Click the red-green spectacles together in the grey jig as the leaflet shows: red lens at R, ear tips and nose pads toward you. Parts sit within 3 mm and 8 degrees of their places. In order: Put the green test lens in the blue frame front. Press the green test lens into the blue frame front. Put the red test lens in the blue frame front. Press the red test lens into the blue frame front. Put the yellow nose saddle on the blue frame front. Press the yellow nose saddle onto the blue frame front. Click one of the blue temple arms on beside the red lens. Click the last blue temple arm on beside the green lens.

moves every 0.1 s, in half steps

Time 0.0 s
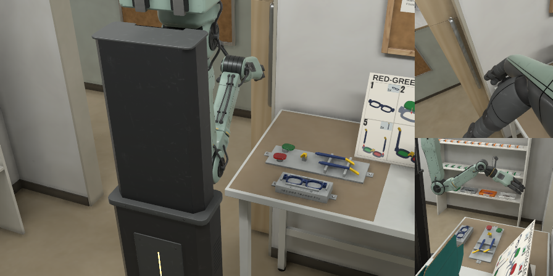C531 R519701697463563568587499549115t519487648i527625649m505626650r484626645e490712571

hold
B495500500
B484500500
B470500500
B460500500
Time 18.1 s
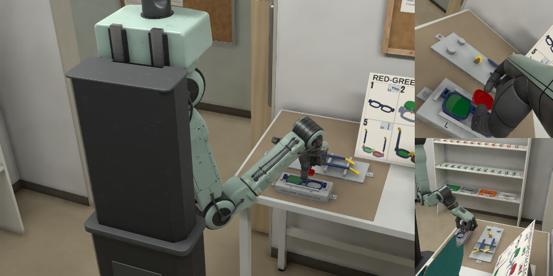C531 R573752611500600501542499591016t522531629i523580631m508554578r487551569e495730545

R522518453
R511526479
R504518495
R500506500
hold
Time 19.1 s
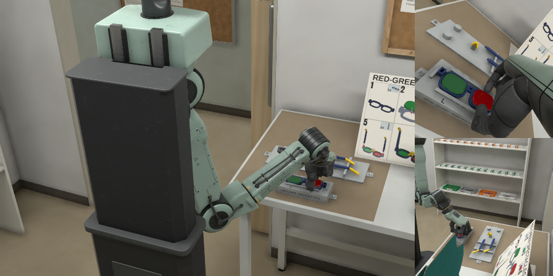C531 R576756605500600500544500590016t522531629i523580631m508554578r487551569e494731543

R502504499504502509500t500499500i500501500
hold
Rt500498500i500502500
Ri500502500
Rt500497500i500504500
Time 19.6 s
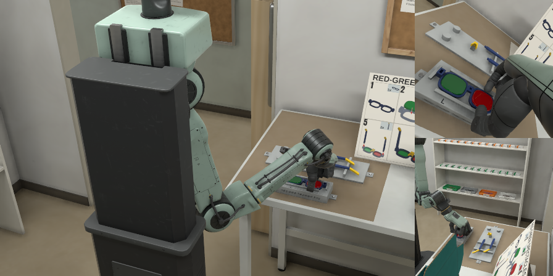C531 R576757604496600502545500590019t522529629i523581631m508554578r487551569e495730544

R498494497t500496500i499505500m500499503r500499503
R497490490t500498500m500499507r500499506
R492492476m500500507r500499507
R490496467i500500499m500500507r500499506
R492504476m500500505r500499504
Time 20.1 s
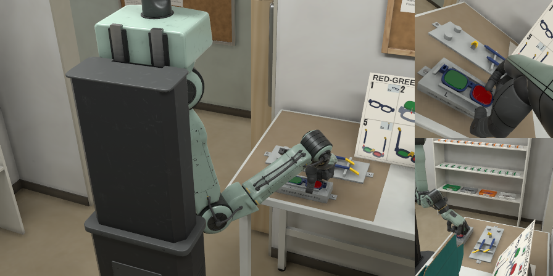C531 R575755600496600502545500589024t522527629i522586631m508553586r487549577e493731542

R497512492r500499503
R500518500t500500499m500500502
R501520502
R499524498
R498526497i499502503
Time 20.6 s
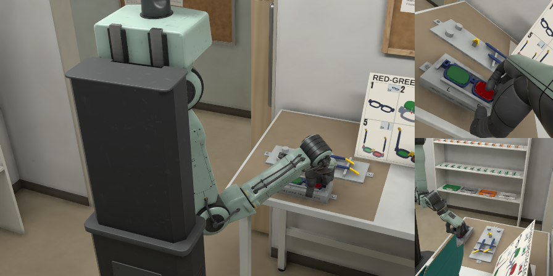C531 R575758599497600503545499590022t522527628i523584627m508553589r487548579e492731541

R498526497i499503504
Ri499503505
Ri499504506
Ri498505507
Ri498506508
Ri498506508
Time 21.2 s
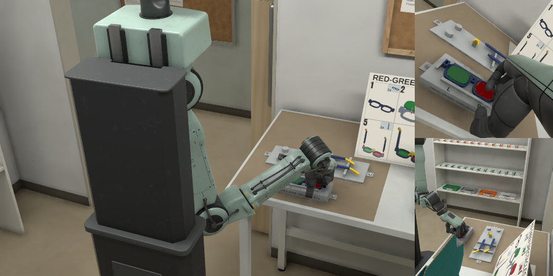C531 R575758599497600505544497590022t522527628i523584628m508553589r487548579e492731541

R498520497t500501501i499503506
R499504498495500504500t500505500i500498503
R498484501497500502500t500501500i499501502
R501458517499500498500t500503499i500498500m500500498r500500499
R502440539500500497500t500503499i500496498m500500496r500500496
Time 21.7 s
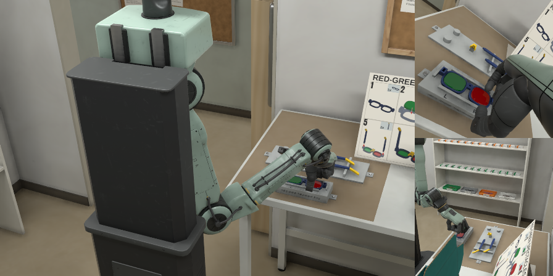C531 R575751602497600504545497590019t522530628i523583630m508553588r487548579e493731542

R501460567500502497500
R502492592t500501501i500499501m500500502r500500502
R503508603499502498500t500499501i500500501r500500503
R503510603500502497500t500502500i500498500m500500499r500501500
R500508603500502497500t500499500i500501500m500500501r500500501
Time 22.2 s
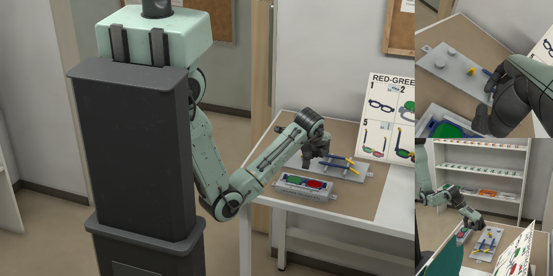C531 R575750627499600503546498589014t522533628i523579630m508553587r487549578e501728551

R499508601500502497500t500499500i500501500
R500512596502502496500t500499500
R501518584502502496500
R501526554
R501530524
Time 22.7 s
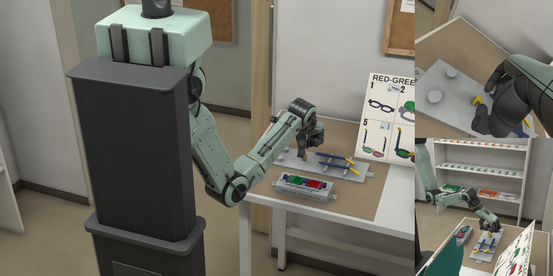C531 R575755648501600502547498588016t522532628i523581630m508552589r487548580e505725562

R500520507
hold
hold
hold
R502512499t500503500i500497500
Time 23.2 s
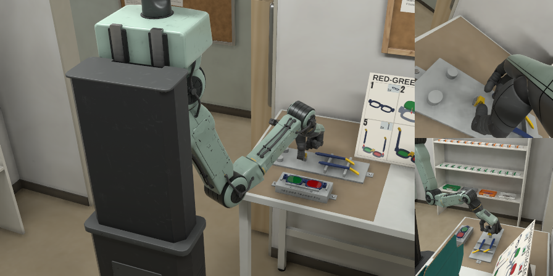C531 R575757649501600503547497588016t522532628i523581630m508552589r487548580e505725562

R502520499500502497500t500505500i500495500
R499518498
R499512498500500500500i501495500
Ri501495500
Rt500501500
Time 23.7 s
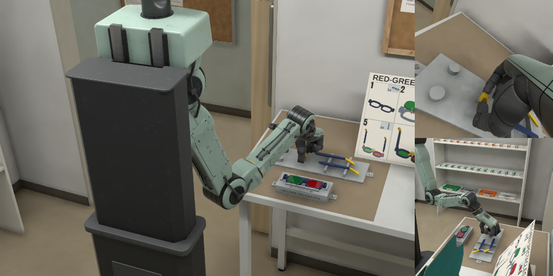C531 R576760649502600503548496588007t522536629i524574630m508552589r487548580e504726561

Rt500498500i499500500
Rt500501499i500499499m500500499r500500499
Rt500503498i500497498m500500496r500500496
Rt501504498i501495498
R500498500m500500496r500500496
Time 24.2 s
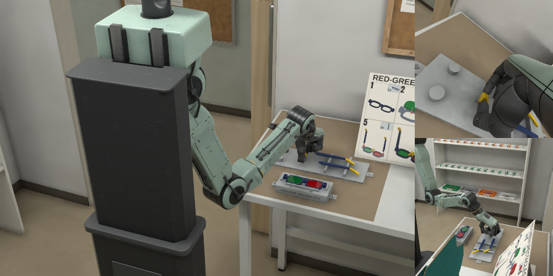C531 R576760649502600503548496588006t522537627i524572630m508553586r487548576e504726561

R500480500t501505499i501495498m500500496r500500497
R498462494t500505499m500500496r500500497
R494456469i501495498m500500496r500500497
R492460443502500499500m500500496r500501497
R488476421i501494498m500500496r500501497
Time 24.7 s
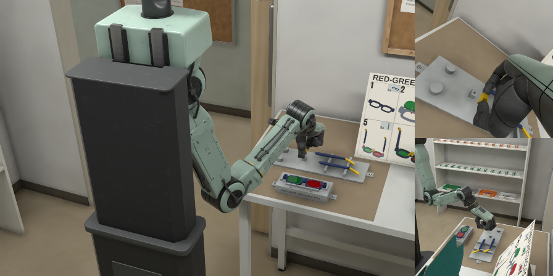C531 R575751640503600504548495588005t522538628i524572630m508553579r487549571e502727558

R487492407503500500500m500500497r500501497
R486500403m500501497
R486502403500500500500t501505498r500501498
R485504408500500500500
R487508420500500500500
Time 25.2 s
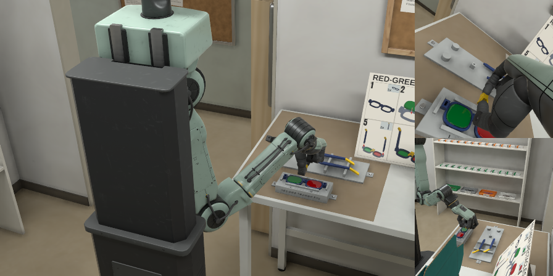C531 R571750616504600507548492587005t523538628i524571630m508554576r487550568e491731544

R492520446r500502499
R498528474
R500520493
hold
R500500500
